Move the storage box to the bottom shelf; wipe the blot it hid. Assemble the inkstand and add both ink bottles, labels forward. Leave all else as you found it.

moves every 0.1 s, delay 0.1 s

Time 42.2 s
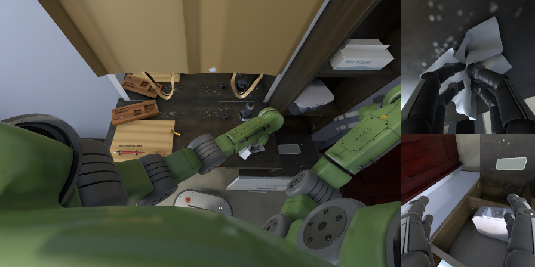C564 R654623319546584530411546508126t518426647i518574647m482574647r482426647e581616256 L572693324500600500586500449000t518503646i518489647m482493646r482507647e508615283

Lt500491493i500521488m500519488r500481488
Lt500517500i500492499m500489499r500511499
Lt500532500i500475500m500471500r500529500
Lt500534501i500469501m500467501r500533501
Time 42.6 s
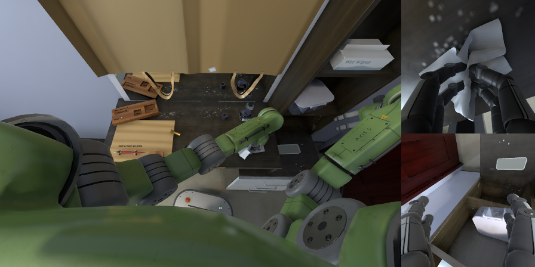C564 R654623319546584530411546508126t518426647i518574647m482574647r482426647e581616256 L572693324500600500586500449005t518511645i518490644m482491645r482509645e508615283

Lt500521500i500477501m500476501r500524501
Li500491500m500490500
Lt500501500m500498500r500503500
Lr500500501
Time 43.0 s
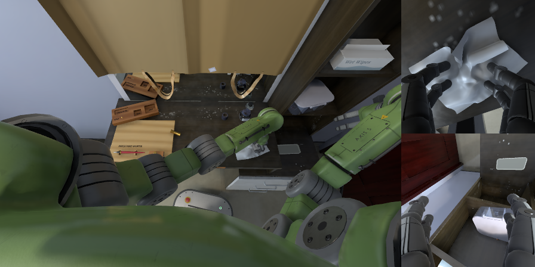C564 R654623319546584530411546508126t518426647i518574647m482574647r482426647e581616256 L572693324500600500586500449060t518539646i518463646m482463646r482538646e508615283

Lt500495499i500507499m500507499r500493499
Lt500491499i500514498m500514498r500486498
Lt500488498i500517497m500517497r500482496
Lt500492499i500511498m500511498r500489498
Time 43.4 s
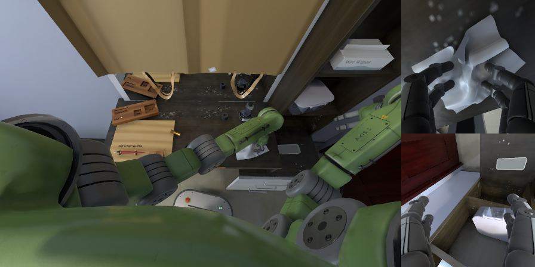C564 R654623319546584530411546508126t518426647i518574647m482574647r482426647e581616256 L572693324500600500586500449045t518532646i518471645m482471645r482529645e508615283

Lt500502501i500493502m500494502r500506502
Lt500510502i500485503m500485503r500515503
Lm500486502
L499497500t500502500i500495500m500495500r500505500
